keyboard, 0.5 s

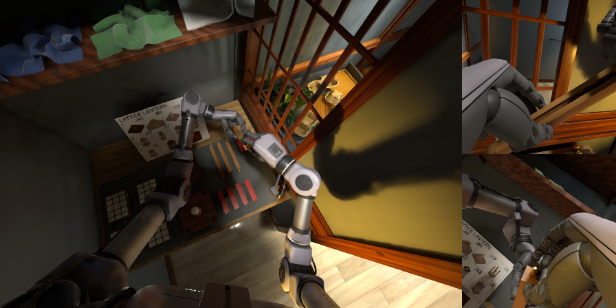R 61 524 238, -45 73 52, -52 -68 51, 33, tips 15 23 124, 23 71 125, 5 71 125, -11 40 66, -27 38 60. L 35 601 325, 51 65 -56, -85 28 -45, 15, tips 15 -31 124, 22 -60 126, 5 -61 125, -12 -43 56, -28 -40 50. Base. Camera 949, 0 93 36, 100 0 0

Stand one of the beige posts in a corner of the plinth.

R> a4 f11 w4 i1 q1 x16 thumb 0 6 0 index -1 -8 0 middle 0 -8 0 L> x15
